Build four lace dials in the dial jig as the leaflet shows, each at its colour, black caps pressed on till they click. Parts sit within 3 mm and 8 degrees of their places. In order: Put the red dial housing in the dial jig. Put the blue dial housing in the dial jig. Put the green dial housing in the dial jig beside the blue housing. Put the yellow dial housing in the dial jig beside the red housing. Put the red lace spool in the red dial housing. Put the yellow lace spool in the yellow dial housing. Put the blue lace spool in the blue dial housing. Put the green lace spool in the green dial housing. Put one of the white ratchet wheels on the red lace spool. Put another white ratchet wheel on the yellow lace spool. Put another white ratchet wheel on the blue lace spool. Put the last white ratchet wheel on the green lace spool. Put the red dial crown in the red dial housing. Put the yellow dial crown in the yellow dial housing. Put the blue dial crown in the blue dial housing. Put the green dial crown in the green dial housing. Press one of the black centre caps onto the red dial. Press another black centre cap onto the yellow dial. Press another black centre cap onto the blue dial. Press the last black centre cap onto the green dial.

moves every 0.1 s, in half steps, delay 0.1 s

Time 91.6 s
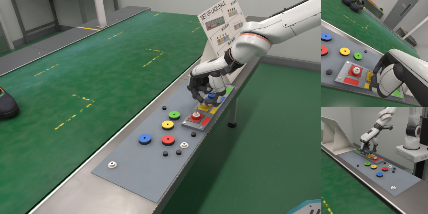C533 R531631450497600502427496568000t524550655i526580657m509562599r486558588l469556580e647524393

R501494498t500499500i500501500
R501490498t500498500i500502500
R497484490500502500500t500497500i500503500
R489478475500508500500t500494500i499508500m500500503r500499502l500500502
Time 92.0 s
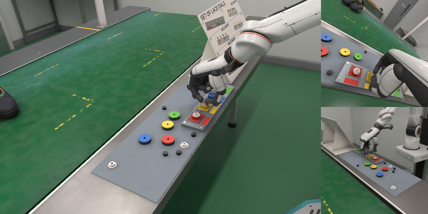C533 R530629449497600502427496569002t524548655i526581657m509562599r486558588l469556580e647524393

R477480445500516500500t500494499i499509499r500500503
R465484418500524500500t500497499i499506499m500500503r500500503l500500502
R458492401501528498500t500499500m500500503r500500503l501500502
R455496398501528498500l501500502
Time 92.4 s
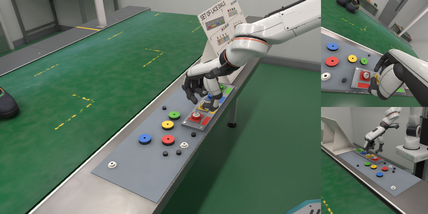C533 R524626433497600503440496580011t524543654i525590656m509562603r486558591l469556582e644524391

R453502397498528499500m499500503r500499502l501500502
R455506402498528499500
R459518405498528499500
R465528418498524499500
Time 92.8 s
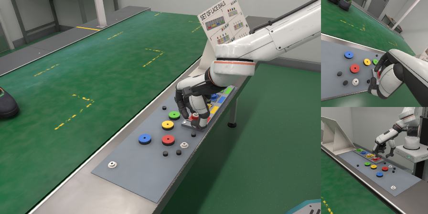C533 R514627412498600504459496591011t524543655i525590656m509562605r486557593l470556584e631528386

R477536445498518499500
R490538473498510499500
R499526491498504499500
R501506498
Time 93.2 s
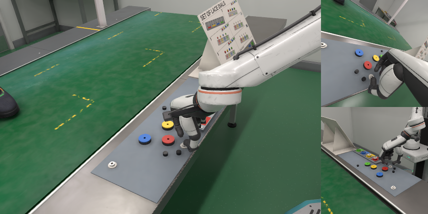C533 R510635404499600504467496594011t524543655i525590656m508562605r486557593l470556584e623531383

hold
R502498501
Rt500503500i500497500
R502504501t500505500i500495500
R502508501
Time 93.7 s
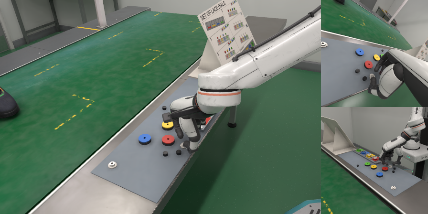C533 R510635403499600503467497594010t524544655i525590657m508562605r486557593l470556584e622532383

R503508499t500503500i500495500
R503506499t500502500i500495500
Rt500502500i501494500
R502500501t500503500i501494500
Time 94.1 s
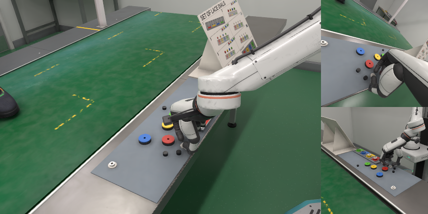C533 R510637403499600503467497594002t524549655i525584657m508562605r486557593l470556584e621532383

Rt500504500i501494500
Rt500504500i501494500
R502498501t501500499i501498498
Rt501501498i500497497m500500497r499501498l500500498
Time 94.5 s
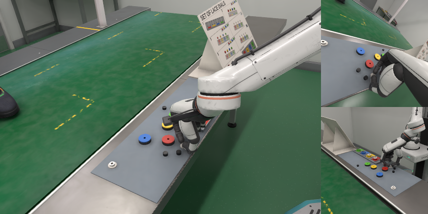C533 R510637403499600503467497594000t524551656i526580658m508562605r486557593l470556584e621532383

Rm500500496r499501496l500500497
Ri500498499m501500495l500500496
R502492501m500500496r500501497l500501497
R502484501
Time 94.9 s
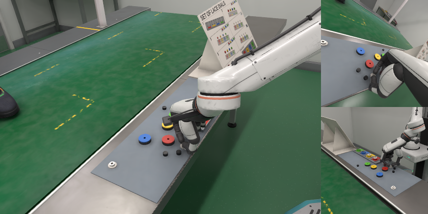C533 R510637403499600503467497594000t525549655i526579657m509562601r486558590l470556581e621532383

R504466506500496500500
R509452516500490500500
R520448539500484500500
R530456559500478500500
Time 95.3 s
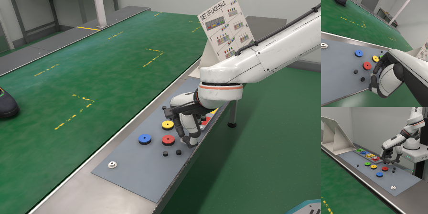C533 R511629406499600503462497593000t525550655i526579657m509562599r486558588l469557580e628529385

R540468579499474502500
R546482588499472502500
R547492592500472500500
R547496592502472501500
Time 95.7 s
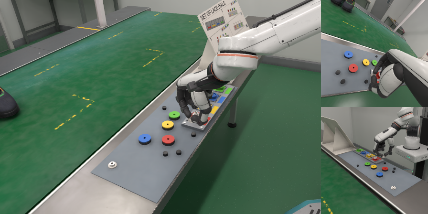C533 R520624423498600502445497583000t525550655i526579657m509562599r486558588l469557580e642525389

R548498595502472501500
R548498593501472503500
R544498587499476502500
R542498582500478500500
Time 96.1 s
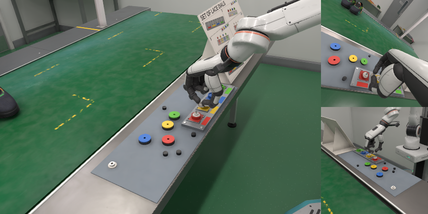C533 R529624443498600502428497569000t525550655i526579657m509562599r486558588l469557580e650523392

R538498574502478501500
R535500569502480501500
R533502564502482501500
R527506552502486501500
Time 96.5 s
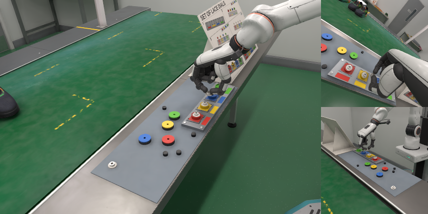C533 R536624457497600501419497558000t525550655i526579657m509562599r486558588l469557580e651523393

R520510534502492501500
R511506517
hold
hold
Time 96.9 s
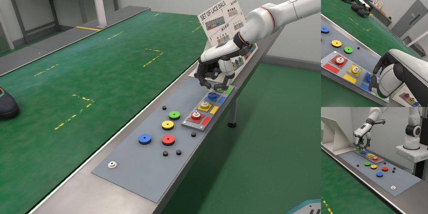C533 R539626465497600502415496552000t525550655i526579657m509562599r486558588l469557580e650524395

hold
R503502499500498500500
hold
R502504501
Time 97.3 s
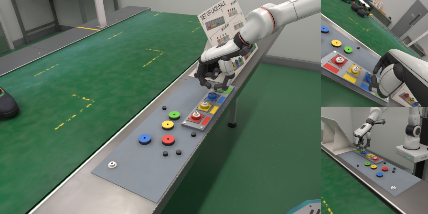C533 R540626465497600502414496552000t525550655i526579657m509562599r486558588l469557580e650524395

R502506501
R503510499
R503512499
R502512501
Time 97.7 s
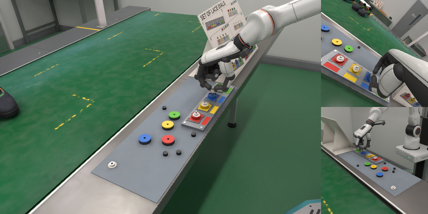C533 R540628465497600502414496551000t525550655i526579657m509562599r486558588l469557580e650524396

R502512501
R500510500
R500508500
hold
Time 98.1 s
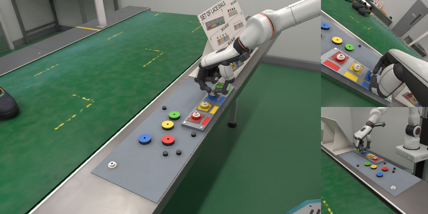C533 R540630465497600502414496551000t525550655i526579657m509562599r486558588l469557580e649524396

hold
R503498499
hold
Rt500502499i500499499r500500499
Rt500501500i500499500
R500496500t500499500i500501500r500500501
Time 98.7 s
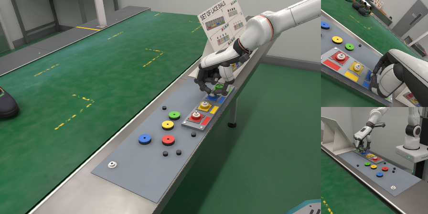C533 R540631465497600502414496551000t525550655i526579657m509562599r486558588l469557580e649524397

R500494500t500498500r500500501
R501490498t500497500i500503500
R496478494t500494500i499509500m500500503r500500502l500499502
R486468485t500494500i499509500r500500503l500500502
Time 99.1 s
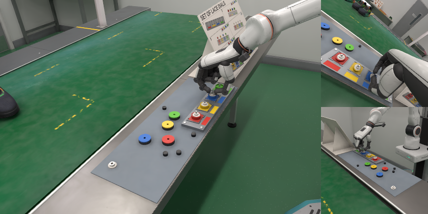C533 R539629465497600502414496551005t525546655i526583657m509562599r486558589l469557580e649524396

R464468464t500497500i499507500m500500503r500500503l500500502
R442476442m500500503r500500503l501500502
R430488432m500500503r500499502
R427492428m500500503r500499502l501499502
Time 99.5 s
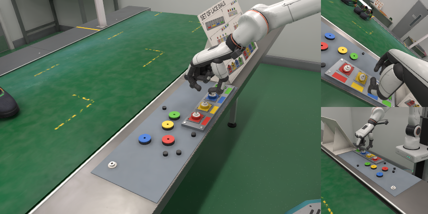C533 R528624454497600502414496552011t524543655i525590657m509562604r486558593l469556583e647524395

R427496428
R426498426
R426500426
R428498427
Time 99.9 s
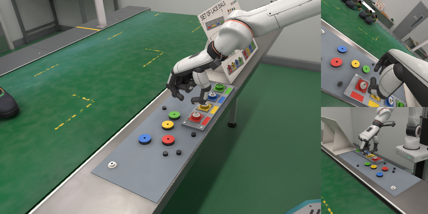C533 R514624440498600502414497552011t524543655i525590657m509562605r486557594l470555584e640525395

R427498428
R427498428
R427498428
R428496427
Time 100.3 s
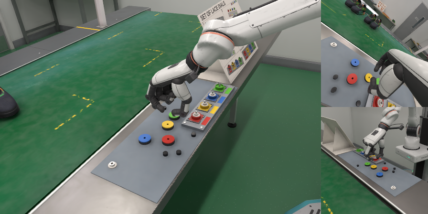C533 R495624422498600502415497552011t525543655i525590657m509562605r486557594l470555584e626530393

R429496429
R427498428
R429498431
R425498428
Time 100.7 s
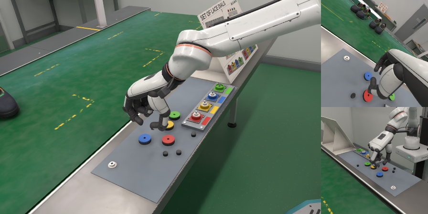C533 R481624408498600502415497552011t525543655i525590657m509562605r486557594l470555584e616535390

R429502429
R429508429
R434522435
R446536448
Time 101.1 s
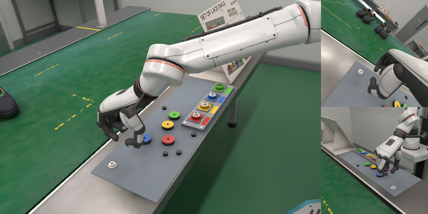C533 R464626391498600502415497552011t525543655i525590657m509562605r486557594l470555584e599548384

R466544465
R486540485
R499524497
hold
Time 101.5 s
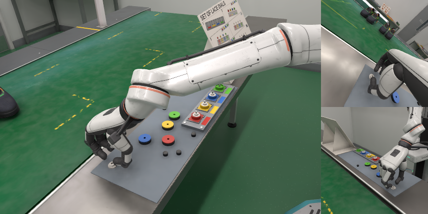C533 R459635386497600502414497552011t525543655i525590657m509562605r486557594l470555584e593554382

hold
R502496501
Rt500503500i500496500
R502502501t500505500i500494500
R502508501
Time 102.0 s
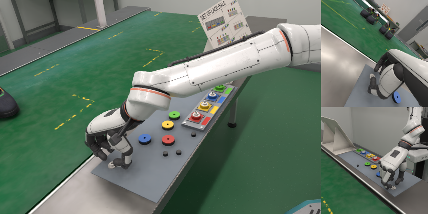C533 R459635386497600502414496552009t525545655i525588657m509562605r486557594l470555584e594554382

R502508501t500503500i501494499
R502504501t500502500i501494499
Rt500502500i501494500
Rt500503500i500495500
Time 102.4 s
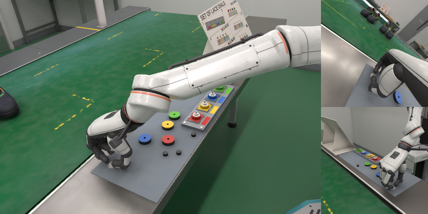C533 R458637386497600502414496552002t525549655i526582657m509562605r486557594l470555584e593554382

Rt500504500i500495500
Rt500500499i500499499
Rt500501498i500498498m500500498r500500498l500500498
Rm500500496r500500496l500501497
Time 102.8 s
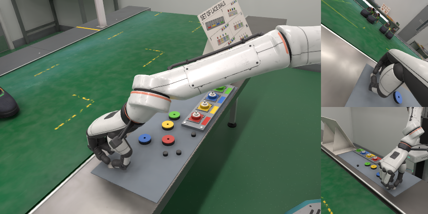C533 R459637386497600502414496552000t524550655i526579657m509562605r486557594l470555584e593554382

Rt500503499i500497499m500500496r500500496l501501497
Rm500500496r500501496l501501497
R503492499m500500497
R504482501
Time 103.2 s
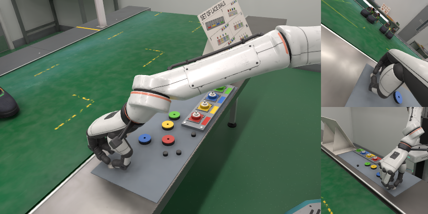C533 R459637386497600502414496552000t524549655i526578657m509562600r486558589l470557580e593554382

R509464505500498500500
R516448514500496500500
R535446533500492500500
R553456554498490499500
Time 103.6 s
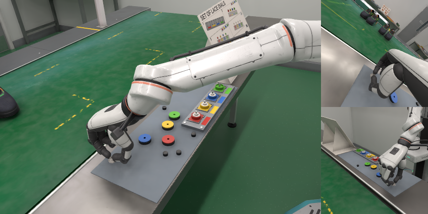C533 R461629388497600502413496550000t524549655i526578657m509562599r486558588l470557579e598549384

R567470570498490499500
R576482575500488500500
R578492575500488500500
R575496577500490500500
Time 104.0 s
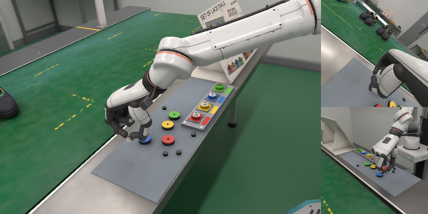C533 R475624403496600502409496542000t524549655i526578657m509562599r486558588l470557579e613537390

R575498577499490497500
R577498577499490497500
R576498579501490498500
R577498577501490498500
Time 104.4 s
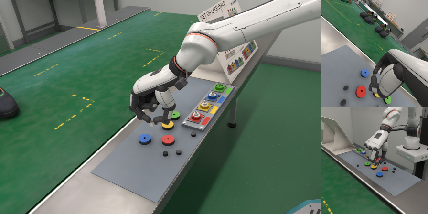C533 R489624418496600501407496535000t524549655i526578657m509562599r486558588l470557579e622532394

R575498577501490498500
R575498577501490498500
R575498577501488498500
R575498577498488499500
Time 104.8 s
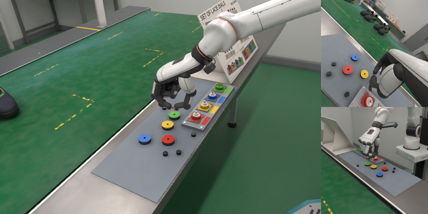C533 R506624437496600501404496527000t524549655i526578657m509562599r486558588l470557579e635527398

R577498577498488499500
R576498575501490498500
R575498577501490498500
R573500576501488498500
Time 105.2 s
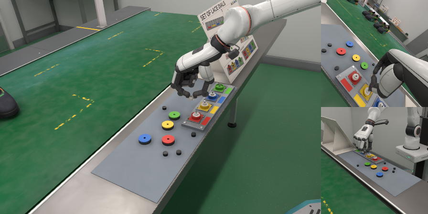C533 R521624451496600500402496520000t524549655i526578657m509562599r486558588l470557579e641526400

R577500577501488498500
R576500575501488498500
R574500574501490498500
R567504570501490498500
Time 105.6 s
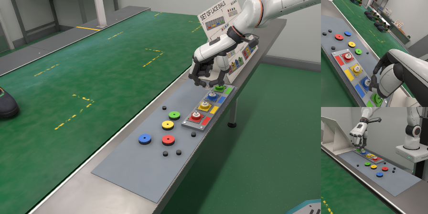C533 R536624468495600500401495511000t524549655i526578657m509562599r486558588l470557579e644526403

R553508554501492498500
R533512533
R516508514501498496500
R505502504
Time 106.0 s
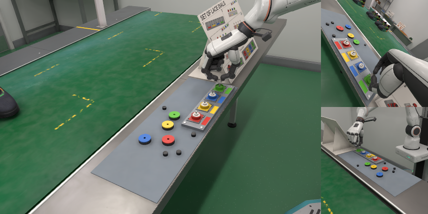C533 R548626480495600500400495505000t524549655i526578657m509562599r486558588l470557579e645527408

R502498501501500498500
hold
hold
R501500498
R501502498
